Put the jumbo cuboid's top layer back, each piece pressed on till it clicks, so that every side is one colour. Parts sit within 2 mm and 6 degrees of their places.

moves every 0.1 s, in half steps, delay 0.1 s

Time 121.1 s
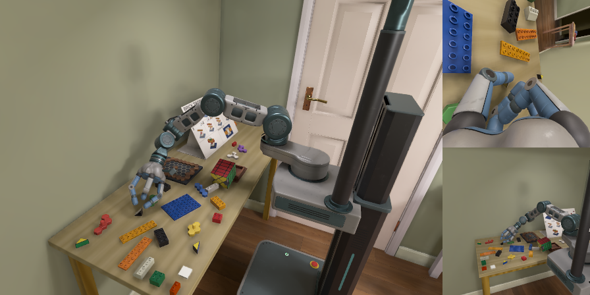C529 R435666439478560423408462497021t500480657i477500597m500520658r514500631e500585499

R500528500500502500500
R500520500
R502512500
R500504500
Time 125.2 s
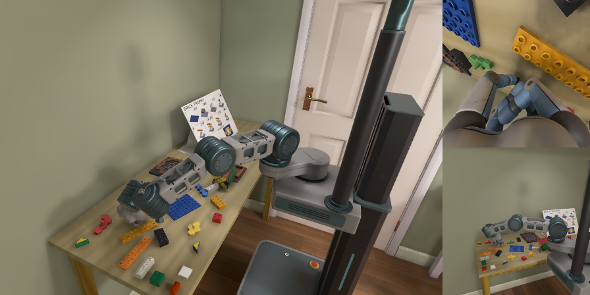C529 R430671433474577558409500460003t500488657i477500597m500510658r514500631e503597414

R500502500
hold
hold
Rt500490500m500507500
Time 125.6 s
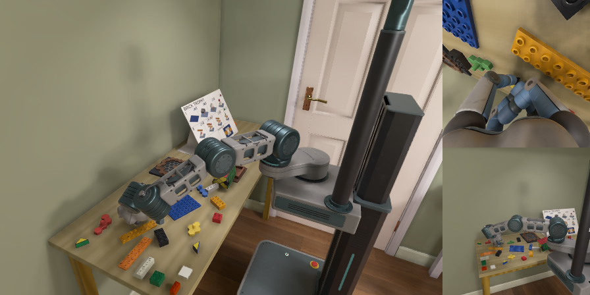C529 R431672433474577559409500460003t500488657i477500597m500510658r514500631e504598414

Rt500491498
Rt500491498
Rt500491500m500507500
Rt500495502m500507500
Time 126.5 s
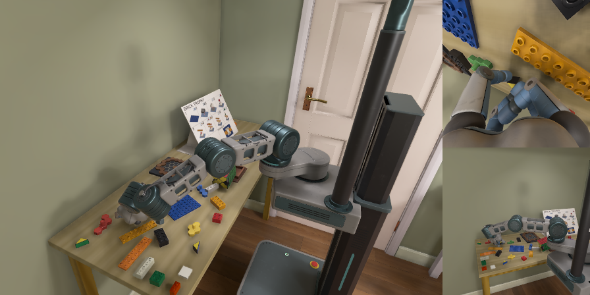C529 R430672433474577559409500459029t500476657i477500597m500524658r514500631e504598414

R500478500
R502468502
R502464502
R500470502
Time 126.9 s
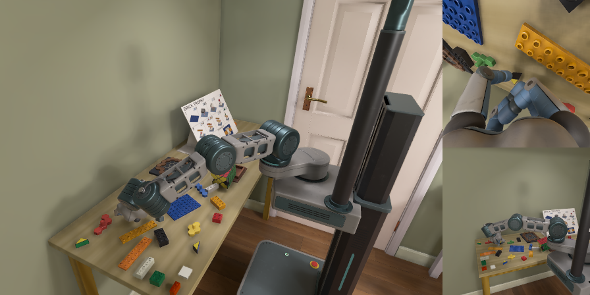C529 R431667433474576559409500459030t500476657i477500597m500524658r514500631e504593414

R500480500
R500490500
hold
hold
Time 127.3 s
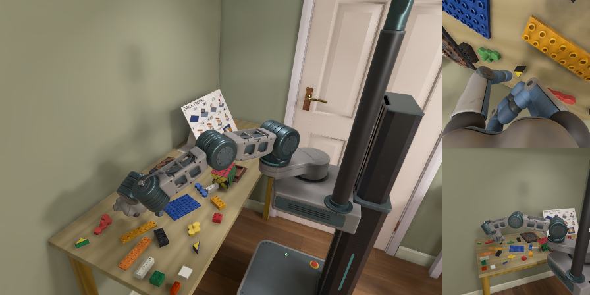C529 R430663433474577559409500459030t500476657i477500597m500524658r514500631e504592414

hold
R498498504496496496500
R498498510492492490500
R498498518486486482500
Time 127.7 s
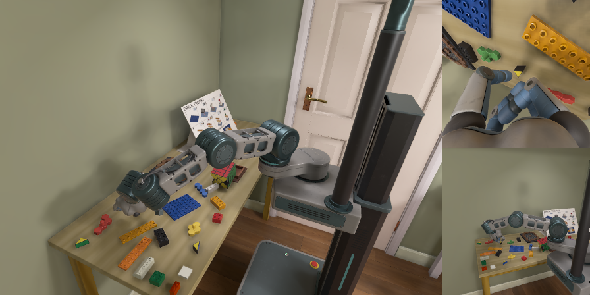C529 R430663434475579556410502457030t500476657i477500597m500524658r514500631e503589417

R498500518478478476500
R498504518474474468500
R496508518472472464500
R494512510476474464500
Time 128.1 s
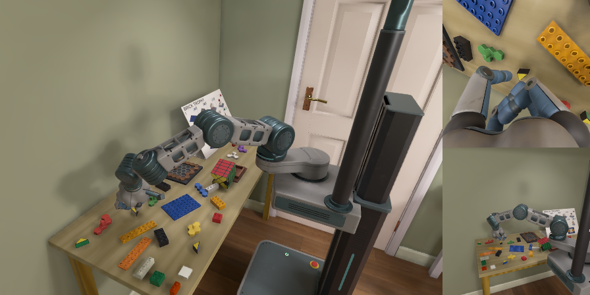C529 R430665437485591539420512441030t500476657i477500597m500524658r514500631e500580430

R494514506480478468500
R496520502486484476500
R498524500492490486500
R500520500496496494500
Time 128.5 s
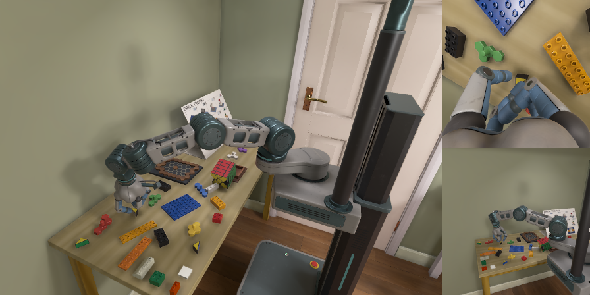C529 R430669438498596528431519430030t500476657i477500597m500524658r514500631e496588433

R500514500
hold
R500504500
hold
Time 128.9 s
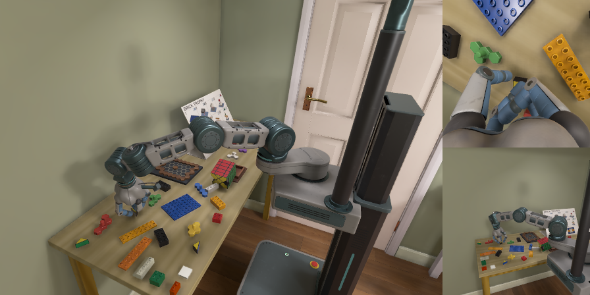C529 R430671438498596528431519430030t500476657i477500597m500524658r514500631e495589434

hold
hold
R498498502
hold
hold
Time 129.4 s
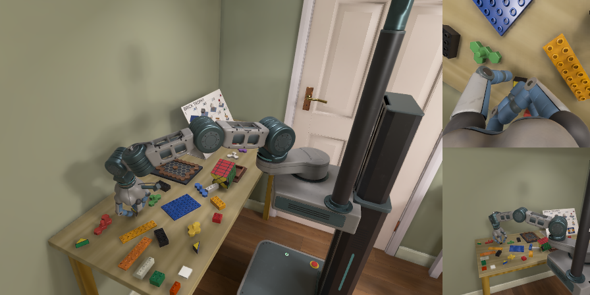C529 R429671438498596528431519430030t500476657i477500597m500524658r514500631e495589433

R500500500500502500500
hold
hold
hold
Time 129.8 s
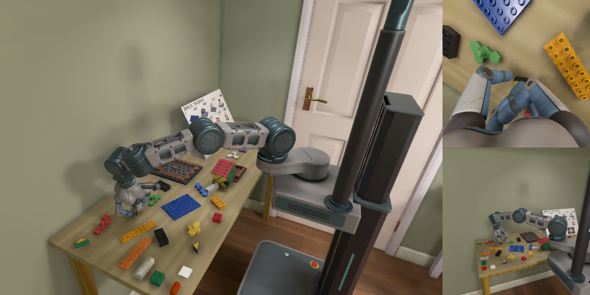C529 R429671438498596528431519430030t500476657i477500597m500524658r514500631e495590433

Rt500506501m500492500
hold
Rt500505500
Rm500496499
Rt500502499m500496499
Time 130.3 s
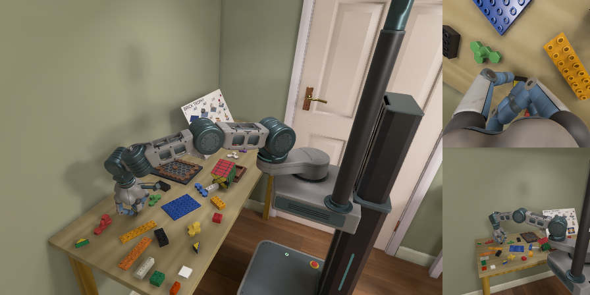C529 R429671438498596528431519430018t500481658i477500597m500518658r514500631e495590433

Rt500503499m500494498
Rt500504499m500493497
Rt500505498m500492496
Rm500492495
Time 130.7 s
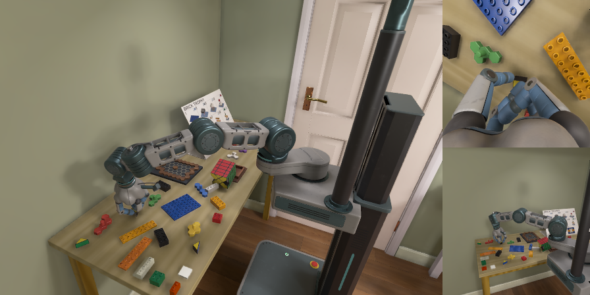C529 R429671438498596528431519430017t500481658i477500597m500517658r514500631e495590433

Rt500506497
hold
hold
R500486500e498508488
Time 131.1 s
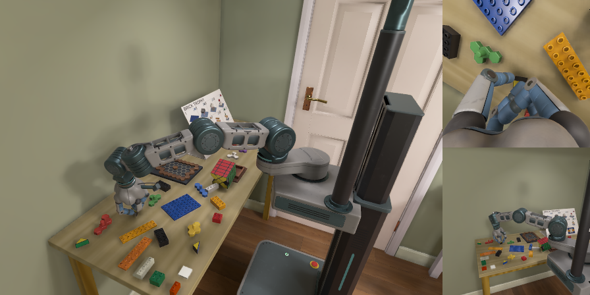C529 R429671438498596528431519430016t500482657i477500597m500517657r514500631e495590433

R502470502e502494482
R510458506500498500500e512442490
R522450514
R540448528500496500500e534394508
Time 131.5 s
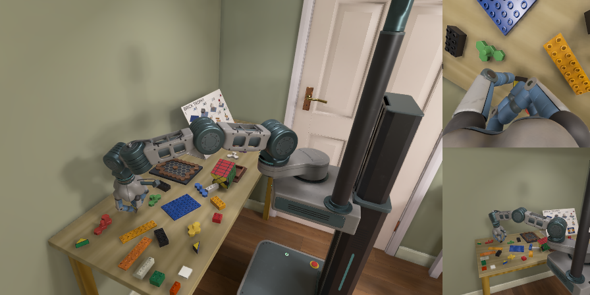C529 R430664439498596528431519430016t500482657i477500597m500517657r514500631e498580431

R560456544500494500500e550390514
R578462553500494500500e562392523
R588468559500492498500e564406531
R587474561500490498500
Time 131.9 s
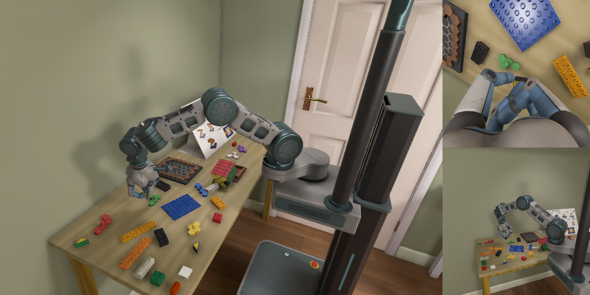C529 R443655448496596527434518427016t500482657i477500597m500517657r514500631e510558436

R587478561500490498500
R589478561502490498500
R589480561502490498500
R587480561500488498500
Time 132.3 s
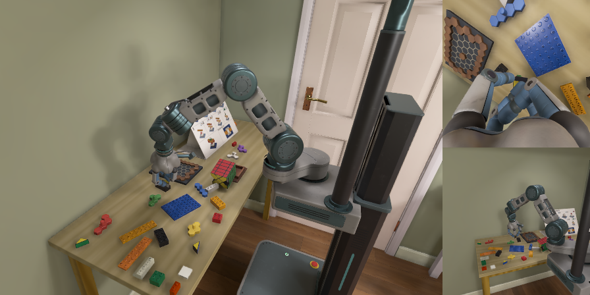C529 R461650461494596527440519422016t500482657i477500597m500517657r514500631e525544443

R587480563500488498500
R587480563500488498500
R587480561500490496500
R587480561500490496500
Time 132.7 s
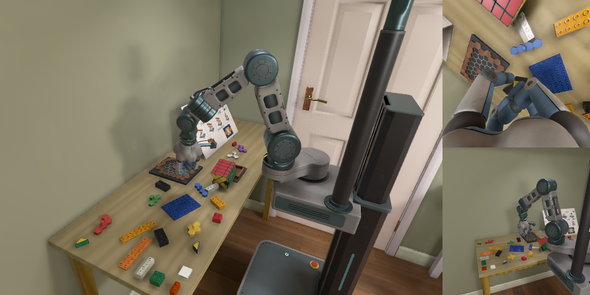C529 R480646474492596527448518417016t500482657i477500597m500517657r514500631e541536449

R587478563500488498500
R587480563502488498500e582490497
R585480561502490498500e572496479
R584484559500492498500e558500468
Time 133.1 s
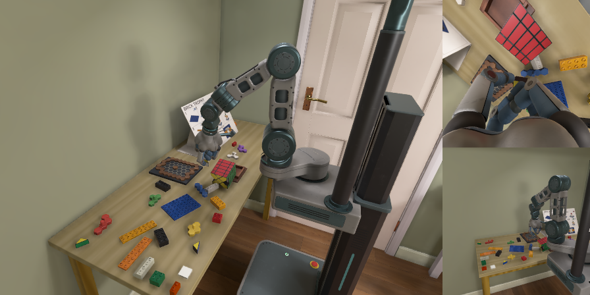C529 R498641487490596526455519413016t500482657i477500597m500517657r514500631e559534449

R584486559500492498500e542502464
R578494557500494498500e522500464
R568502549500496500500e502500474
R552514538502498500500e488498492
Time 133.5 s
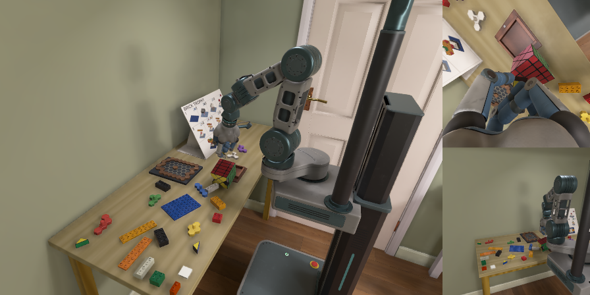C529 R515639499488596525460519410016t500482657i477500597m500517657r514500631e564534442

R534526528502498498500e480498510
R518532516
R508528508
R504518504
